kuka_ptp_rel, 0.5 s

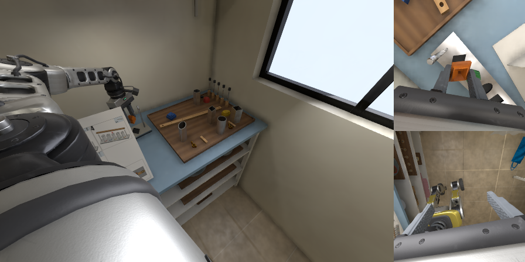R joints -4 131 43 130 -37 86 -124, 250 -205 406, 0 0 -100, 0 -100 0, 110. L joints 85 93 -108 60 -70 71 -99, 277 669 104, 5 -11 -99, -88 -47 1, 34. Torso joints 459. Base. Head 43 44. Camera 100 56 536, 53 49 -69, 68 -73 0

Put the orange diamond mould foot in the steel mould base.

L: PTP_REL {A1 -5.48, A2 -3.88, A3 -4.58, A4 -3.68, A5 7.80, A6 -7.11, A7 -2.70}
L: GRIP(23.1)
